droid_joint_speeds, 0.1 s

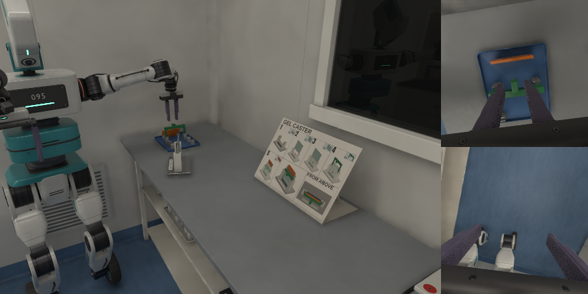R joints 110 37 -90 105 -71 97 -111, 417 -141 267, 0 0 -100, 0 -100 0, 128. L joints 116 57 82 90 76 76 25, -46 690 137, 0 0 -100, 16 99 0, 38. Torso joints 347. Base. Camera 1503 -195 685, -72 58 -38, 63 78 0

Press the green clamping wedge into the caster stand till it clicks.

[0.00, 0.00, 0.00, 0.00, 0.00, 0.00, 0.00, 0.00, -0.02, 0.01, 0.10, 0.00, 0.01, -0.08, 0.01, 0.71, 0.000, 0.000, 0.000, 0.00]
